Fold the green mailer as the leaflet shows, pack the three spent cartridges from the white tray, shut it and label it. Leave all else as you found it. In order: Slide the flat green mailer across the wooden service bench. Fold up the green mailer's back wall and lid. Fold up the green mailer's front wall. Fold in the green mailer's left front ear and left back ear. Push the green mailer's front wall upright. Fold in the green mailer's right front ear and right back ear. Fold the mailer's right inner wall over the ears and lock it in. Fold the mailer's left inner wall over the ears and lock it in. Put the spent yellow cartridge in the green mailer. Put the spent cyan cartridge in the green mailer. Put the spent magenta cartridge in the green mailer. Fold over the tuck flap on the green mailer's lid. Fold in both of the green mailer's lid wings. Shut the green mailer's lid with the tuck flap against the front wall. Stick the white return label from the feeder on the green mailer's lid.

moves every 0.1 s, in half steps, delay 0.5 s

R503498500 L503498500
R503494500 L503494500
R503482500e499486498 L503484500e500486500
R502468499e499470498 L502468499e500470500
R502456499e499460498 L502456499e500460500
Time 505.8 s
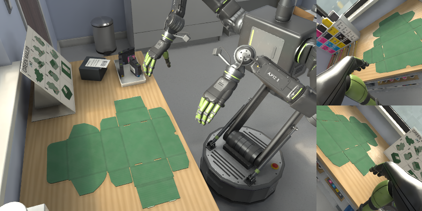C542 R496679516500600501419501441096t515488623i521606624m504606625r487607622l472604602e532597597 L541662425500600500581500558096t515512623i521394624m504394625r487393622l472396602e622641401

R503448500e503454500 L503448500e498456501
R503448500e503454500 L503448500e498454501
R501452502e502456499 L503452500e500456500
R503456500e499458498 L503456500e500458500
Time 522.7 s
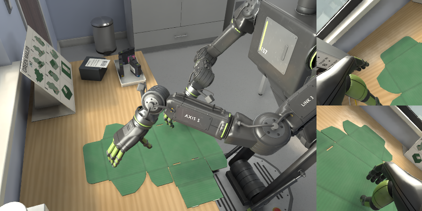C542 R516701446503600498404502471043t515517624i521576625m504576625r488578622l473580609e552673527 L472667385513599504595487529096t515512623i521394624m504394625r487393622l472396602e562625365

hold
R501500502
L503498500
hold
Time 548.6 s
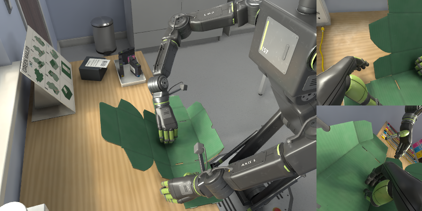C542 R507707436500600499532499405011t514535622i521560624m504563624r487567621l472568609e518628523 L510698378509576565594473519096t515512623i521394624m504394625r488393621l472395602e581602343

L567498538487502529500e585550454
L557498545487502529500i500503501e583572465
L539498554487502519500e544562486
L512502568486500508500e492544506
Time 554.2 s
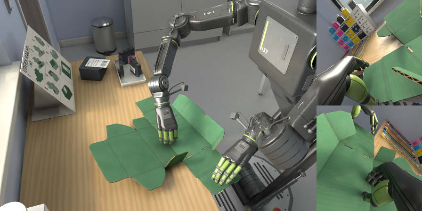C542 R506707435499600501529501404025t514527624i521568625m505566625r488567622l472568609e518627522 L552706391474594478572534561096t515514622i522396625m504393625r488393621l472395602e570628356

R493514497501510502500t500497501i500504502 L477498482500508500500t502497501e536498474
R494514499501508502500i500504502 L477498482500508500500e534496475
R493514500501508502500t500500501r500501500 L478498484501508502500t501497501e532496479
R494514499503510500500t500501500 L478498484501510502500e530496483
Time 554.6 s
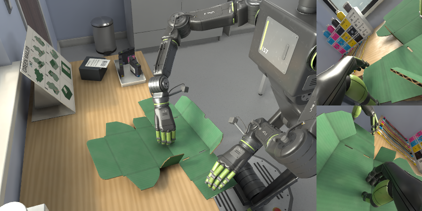C542 R505707434499600501523501403025t515527625i521568625m504566625r488567622l472568609e518626521 L546706386473594480576534555096t514514622i522396625m504393625r488393621l472395602e577626349

R494514499503510500500 L478500484500510500500t501497501e526494484
R496514501501508502500t499502499i499506501 L479500485500508500500e522496486
R496514501501508502500t499503499 L479498485500508500500
R496514501501510502500t499504499 L479498485500508500500
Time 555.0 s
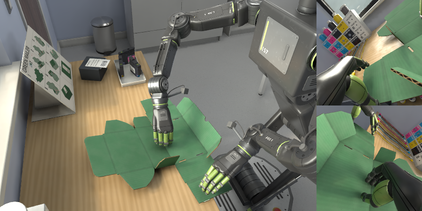C542 R503707432500600501516501401026t515524625i522566626m504566625r488567622l472568609e518626519 L541706382472594481580534550096t515513623i522396625m504393625r488393621l472395602e585625343

R496514501501508502500i500507501 L485498489501506502500e516496491
L492498496e513502493
Rt500503500i500507501 L499498498
Lt500499500
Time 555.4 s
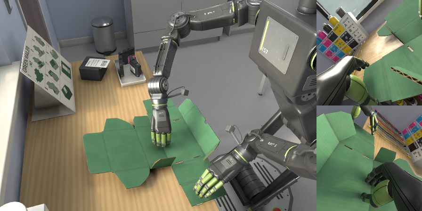C542 R501707431500600501510501400026t515525625i521566626m504566625r488567622l472568609e517624518 L537706378470594483583534544096t515512623i522396625m504393625r488393621l472395602e591624340

Ri500507501
Lt499499500
hold
Rt501502499
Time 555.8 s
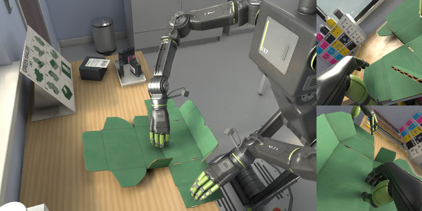C542 R501707430500600501506501400024t514526624i521565625m504566625r488567622l472568609e517624518 L534706376469594485584534541096t516511623i522396625m504393625r488393621l472395602e593623338

Lt500498500
Rr500499500
Rm501500500 Lt500498500
Rt500501500 L501502502503500493500t500498500
L500506503506500484500t500497500e511498495
L498510501511500477500t500501500e517498493
L500512500512500476500t500501501e517498493
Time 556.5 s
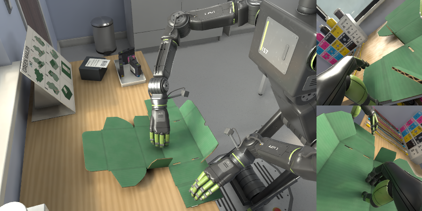C542 R501707430499600501506501400023t515528624i521566625m504566625r488567622l472568609e517624518 L534705376469594485584534542096t515511623i522396625m504393625r488393621l472395602e594623338

Rt500500501i499508502 L500508500509500481500t500503500e511500495
Rr499501500 L500502503t500502500
Rt500499501 L502500503502502496500
Rm499500500
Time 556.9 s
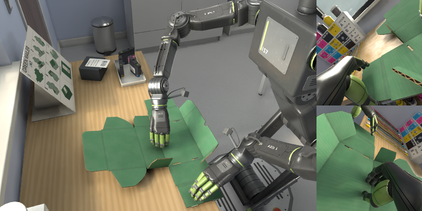C542 R501707430499600501506501400022t515529624i521566625m505566625r488566622l472568609e517624518 L534706376475596487586528542096t515509623i522396625m504393625r488393621l472395602e594622337

Ri500508501r501500500 L501502502m501502501
R502506503t500485500i500520500m500512500r501511500l500511500 L501504502
R507494503t500470499i500535498m500518501r501517501l500523499 L501508502
R511484505500496500500t500465498i500538496m500522500r500522500l499522499 L502510503502500499500m501502501
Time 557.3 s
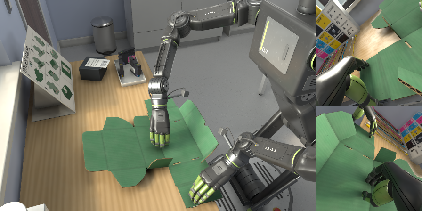C542 R501707430499600501506501400021t515529624i521566625m505566625r487566622l472568609e517624518 L534708376487599493589515544096t515511623i522395625m504393625r488393621l472395602e597622336

R512480506500490500500t500483499i500519497m500515500l500513498
R513484511498484501500t500498500i500496501 L504510502
R516488516497480500500t500505501i500488503e503504518
R515492521499478498500e504504519
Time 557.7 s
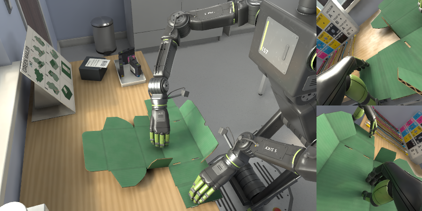C542 R501707430499600501506501400027t515527625i520570625m504568625r488570622l472571609e517624518 L534708376487599493589514543096t515512623i521396625m504393625r488393621l472395602e597622336

R514496519499480498500t500502500i500495501e504508516
R514498519499484498500e504508516 Lm502502501
R513500518
R512502516 Lm502502502
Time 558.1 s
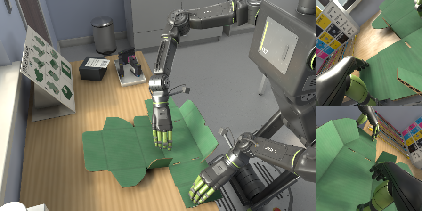C542 R503704432499600501515501401080t515499624i521599624m504591625r488591622l472592608e517623521 L534708377486599493589516543096t515512623i521395625m503393625r488393621l472395602e597623336

R511502515 Lm502502502
R508502514
R503504508
R502508503 Lm502503501
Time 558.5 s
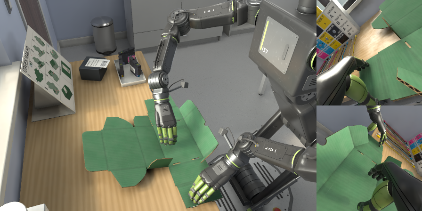C542 R506703436500600500527500404074t515502624i520591626m504591625r488591622l472592608e518624524 L534708377486599493589516543096t515512623i521395625m503393625r488393621l472395602e597623337

R501510502
R500512500
R500514500
R501516502
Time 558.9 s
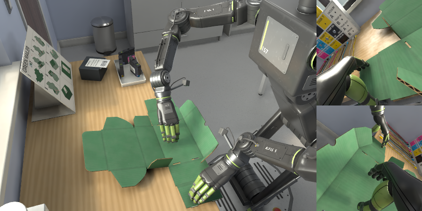C542 R508704439500600500528500404074t515502624i520591626m504591625r488591622l472592608e518624527 L534708376486599493589516544096t515512623i521395625m504393625r488393621l472395602e597623337

R501518502
R501522502
R501522504500500500500m499502501
Rt500503501m499503501
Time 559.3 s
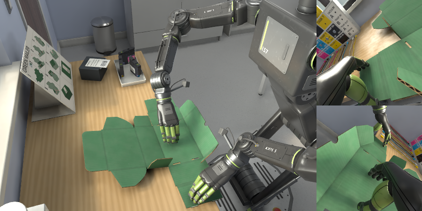C542 R508706439500600500528500404074t515502624i520591626m504591625r488591622l472592608e518625527 L534708376485599493588516544096t515512623i521395625m504394625r488393621l472395602e597623337

Ri501501500m499504501
Lm501504502
Rt499504501m499505501 L502494503m501505502
Rt499504500i500501499 L505470504500500497500
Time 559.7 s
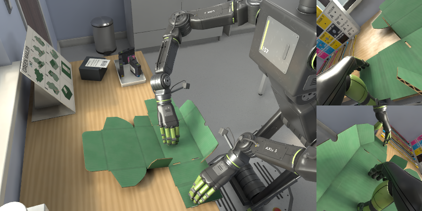C542 R508707439500600499528499404074t515500624i521591626m505589625r488591622l472592608e519627526 L534708376486599493589516544096t515512623i521395625m504393625r488393621l472395602e597623337

Rm499505501 L505454504500504507500
Rt498505500m498506501 L504456505501510519500m499498499
L500468510501514529500
L497478520502518538500m499497499
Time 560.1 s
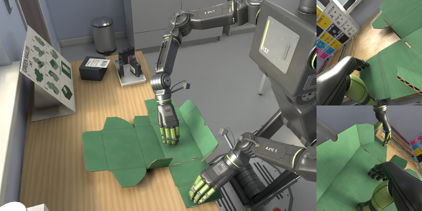C542 R508707439500600499528500404074t516501624i521591626m505589625r488591622l472592608e519627526 L534708376486599493589516544096t515512623i521395625m504392625r488393621l472395602e597623337

Rt498505501i500499501 L493482527502522543500e523522498
Rm498506502 L489484535502522543500e514528502
Rt498506501 L482486540504520539500e512538506
Rt498506500m498507502 L476484545507518530500e503532508
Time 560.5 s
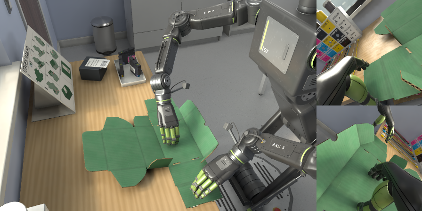C542 R508707439500600500528500404075t516501624i521592625m505590625r488591622l472592608e519627526 L535701377479598494589521540096t515512623i521395625m505397627r488393621l472395602e602620334

L470482551511516519500e485522511
Rt499504500m500502500 L464482556514514509500e469512512
Rt500509501i500496500m500499500 L465484557520512500500e467506512
Rt500508501 L471484555526514496500e475496506
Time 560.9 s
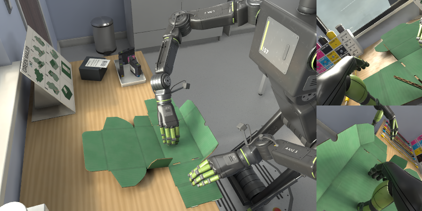C542 R508707439500600500528500404074t515501624i521591625m504590625r488591622l472592608e519627526 L532696383451587500584547528096t515512623i521396625m504394626r488393621l472395602e607625334

Rt499506501i500498500 L481488556526514491500
Rt499505500i500499500 L489496557521510485500
Rt499505500m500501500 L493510559510504480500
Rt499504500 L495522558499498481500
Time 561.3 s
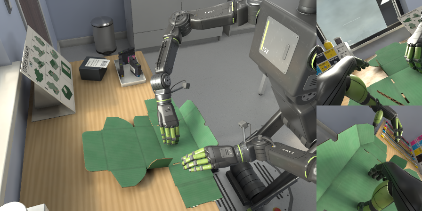C542 R508707439500600499528499404074t515501624i521591626m504591625r488591622l472592608e519627526 L526692394438578513578558522096t515512623i521396625m504394626r488393621l472395602e605630336

Ri500501500 L497524544492494486500t503501500e446514531
Rm499501501 L498516521493496490500t504501500
L501494484497498500500
L508472443503502510500
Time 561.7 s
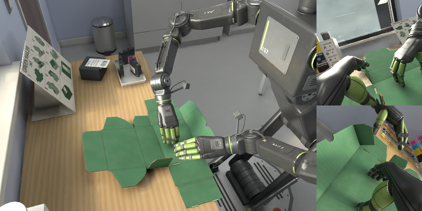C542 R508707438500600500528500404074t516500624i521590625m504589625r488591622l472592608e519627526 L522690407446578532584549524096t513512623i521396625m504394626r488393621l472395602e599630338

L511456416502502513500e578456451
Rt499503501 L511454409497500510500t499500500
L505466432495498504500
L502484469
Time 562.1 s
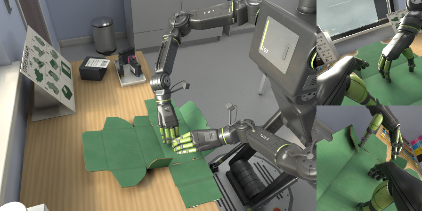C542 R508707439500600499528499404074t516500624i521590625m505590624r488591622l472592608e519627526 L521694416454584529588540525096t515512623i521396625m504394626r488393621l472395602e591632342

Rm500502501 Lt499500500
hold
hold
hold
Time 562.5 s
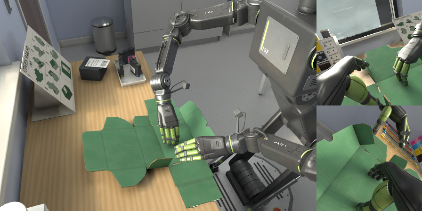C542 R508707438500600499528499404074t516500624i521590625m504589625r488591622l472592608e519627526 L523686398448581528585547524096t516512623i521396625m504394626r488393621l472395602e606623333

L498498501
hold
L497498502
hold
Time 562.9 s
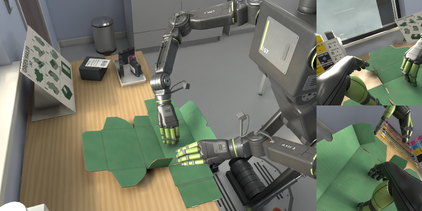C542 R508707438500600500528500404074t516500624i521590625m505589625r488591622l472592608e519627526 L523685396448581528585546524096t515512623i521396625m504394626r488393621l472395602e607622333

L498500501
hold
L498498501497502500500t500495502i500506501m500506500r500507500l500504502
L489488498488518501500t500488502i500512501m500512500r500513500l501509505
L478478494482536503500t500489501r500512500
L473474490478544504500t500488500i500506499m500511500r500512500l500506503e509460491
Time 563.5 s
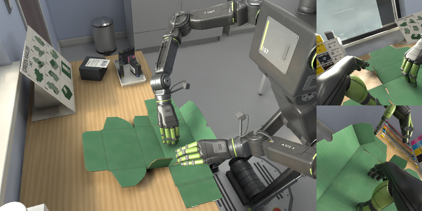C542 R508707438500600500528500404074t516500624i521590625m505589625r488591622l472592608e519627526 L523685396448581528585547524096t515512623i521396625m504394626r488393621l472395602e607622333

L473476493477544502500t500491500i500507499m500511500r500512500l500508503
L471480494477544502500t500489500i500510500m500511500r500512500l500510503
L469484495477544502500t500489500i500510500m500512500r500512500l500510502
L471488494477544502500t500490500i500511500m500512500r500512500l500513500
L472492495478546504500t500491500i500511500m500513500r500511500l500511500
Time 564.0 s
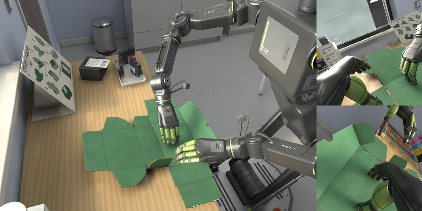C542 R508707438500600500528500404074t516500624i521590625m505589625r488591622l472592608e519627526 L521683395451582528587549509081t515502625i521407626m504404626r488405621l472403606e608619332

L470496497477544502500t500491500i500511500m500506500r500505500l500510500
L467500499477544502500t500492500m500505500r500503500l500505500
L461500508478544504500t500492499i499507499m500505499l500503500
L459506515478544501500t500497500i500501500m500502500
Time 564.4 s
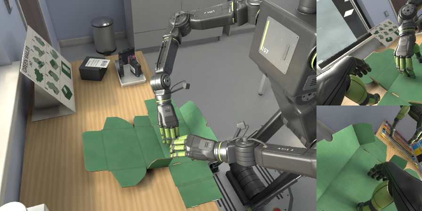C542 R508707438500600500528500404074t516500624i521590625m505589625r488591622l472592608e519627526 L515679393459587528583548471057t515489625i521417626m504418626r488419621l472414610e607613332

L455508520477544502500i500499500l500501500
L458510520477544502500t500501500m500499500
L468514518477544502500
L481514514480540502500
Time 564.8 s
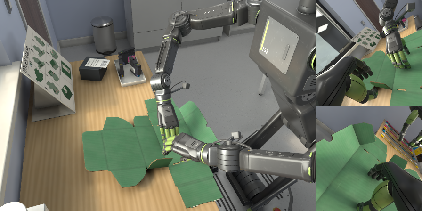C542 R508707438500600499528500404074t516500624i521590625m505589625r488591622l472592608e519627526 L508678392466591525566542437034t515478625i521430626m504429626r488429621l472427610e602617334

L491518509487524502500
L497524502494508499500
L500534500499502496500
L500538500
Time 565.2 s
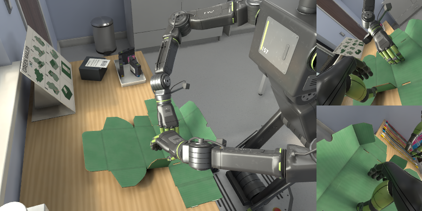C542 R508707438500600500528500404074t516500624i521590625m505589625r488591622l472592608e519627526 L499680395473594519540529413029t515475625i521431626m504431626r488430621l472428609e587620341

L501542502500500497500
L500544503
L498528501
L500508500
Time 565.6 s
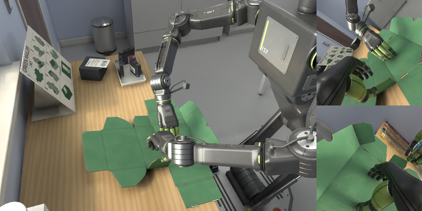C542 R508707438500600500528500404074t516500624i521590625m505589625r488591622l472592608e519627526 L497685397475596515521520404030t515476624i521431626m504431625r488430621l472428609e579621346

hold
hold
hold
hold
